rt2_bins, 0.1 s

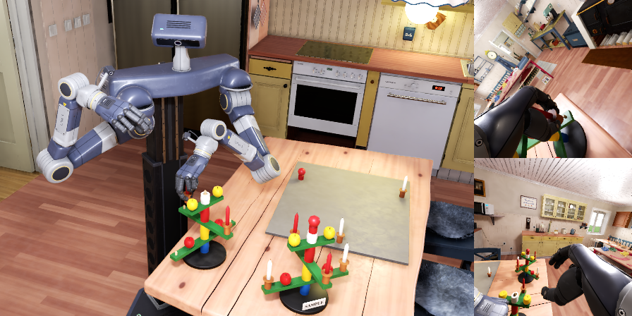R 340 -303 473, 34 58 -74, 91 0 42, 46, tips 15 16 125, 23 77 126, 6 78 126, -10 40 66, -21 39 59. L 327 -150 191, 14 -7 -99, -25 96 -10, 10, tips 15 -34 123, 23 -58 125, 6 -60 125, -10 -43 56, -22 -42 51. Base. Camera 1534 -850 1063, -71 53 -46, 58 81 4

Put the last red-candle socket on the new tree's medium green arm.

0 128 128 128 128 128 128 132 128 128 128 128 128 128 128 128 128 128 128 128 128 128 128 127 125 125 128 128 128 254 128 128 128 128 128 128 128 128 128 128 128 128 128 128 128 128 128 128
